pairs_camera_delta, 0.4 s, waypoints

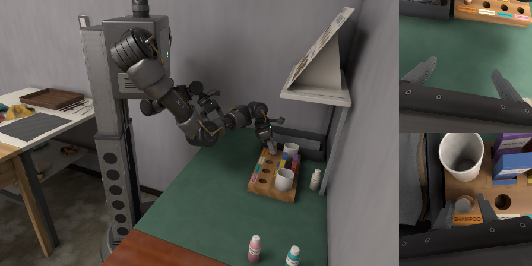R 342 74 1205, 43 84 31, -24 44 -87, 46. L 97 -43 1289, 54 84 2, -54 37 -75, 110. Base. Camera 668, 1 -89 -45

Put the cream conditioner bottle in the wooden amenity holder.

R: position x=-2 y=-8 z=-3 | L: position x=+0 y=+0 z=+0
